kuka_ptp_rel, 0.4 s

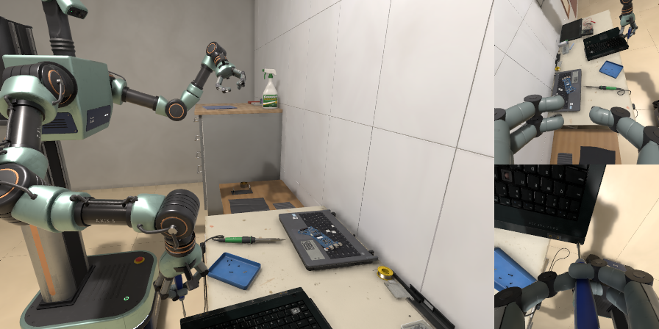R joints 7 50 76 62 -94 147, 419 -512 116, -6 23 -97, -92 -39 -3, 0, tips 0 -8 128, 12 0 127, -12 11 133. L joints 64 3 84 54 -115 27, 627 91 550, 25 -71 -66, -93 0 -36, 26, tips 0 22 130, 12 -21 131, -12 -21 131. Torso joints 522. Camera 486 -1007 575, 16 94 -30, 98 -17 -1

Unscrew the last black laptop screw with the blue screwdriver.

R: PTP_REL {A1 1.91, A2 -1.33, A3 -1.47, A4 -1.73, A5 -1.12, A6 15.53}
L: PTP_REL {A1 -0.01, A2 0.00, A3 0.06, A4 0.01, A5 -0.02, A6 0.04}
L: GRIP(26.7)
